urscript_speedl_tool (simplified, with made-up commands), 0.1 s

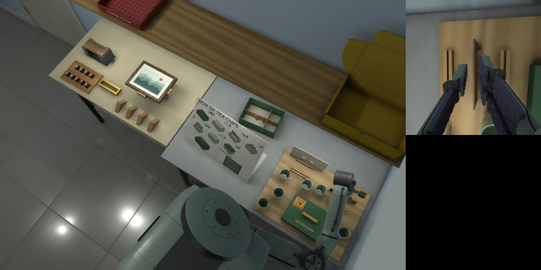R 578 1651 365, 37 93 -6, -54 16 -83, 17. Base. Camera 1763, -6 92 39, 100 7 0

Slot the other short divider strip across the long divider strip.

speedl(in_tool([0.005, -0.009, 0.085, -0.31, 0.00, -0.12]), a=5)
rq_move(222)
set_base([0.000, 0.000, 0.00])
